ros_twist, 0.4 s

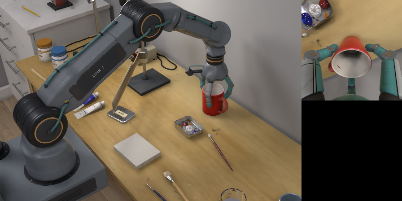R 690 -4 63, 0 0 -100, 86 50 0, 74, tips 0 -46 147, 40 23 147, -37 20 147. Camera -182 -945 983, 43 68 -59, 82 -57 -5

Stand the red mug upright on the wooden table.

twist: {linear: {x: 0.000, y: 0.000, z: 0.100}, angular: {x: 0.00, y: 0.00, z: 0.00}}
gripper: {position: 0.101}
thumb: {thumb_x: 0.000, thumb_y: -0.028, thumb_z: -0.001}
index: {index_x: 0.025, index_y: 0.015, index_z: -0.001}
middle: {middle_x: -0.037, middle_y: 0.023, middle_z: -0.001}
